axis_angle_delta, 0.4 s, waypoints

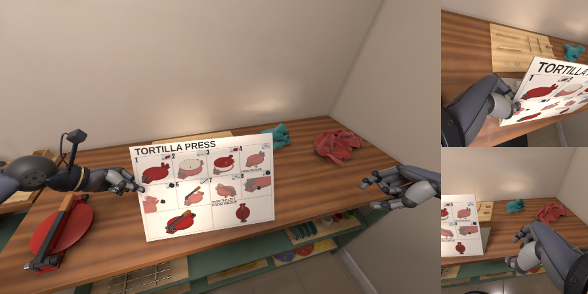R 357 -353 226, 10 58 -81, 99 -17 0, 22, tips 15 21 124, 15 73 125, 6 43 74, -10 41 66, -21 39 59. L 427 232 156, -12 -82 -55, -84 -21 50, 0, tips 15 -38 124, 17 -50 125, 7 -45 63, -10 -43 56, -22 -42 51. Base. Head 0 40. Camera 135 -1 560, 76 0 -64, 0 -100 0

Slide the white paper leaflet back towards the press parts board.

right position: 0.0 0.0 0.0; rotation: -0.94 0.15 -0.29 0.1; gripper: 2.2; thumb: 0.0 -0.1 0.0; index: 0.0 0.0 0.0; middle: 0.0 0.0 -0.1; ring: 0.0 0.0 0.0; little: 0.0 0.0 0.0
left position: -1.1 4.0 -0.1; rotation: 0.00 0.01 1.00 0.5; gripper: 0.0; thumb: 0.2 -1.9 -0.8; index: 0.3 1.9 -1.0; middle: 0.0 0.0 0.0; ring: 0.0 0.0 0.0; little: 0.1 0.1 0.0
base: 0.0 0.0 0.0
head: -0.1 0.1
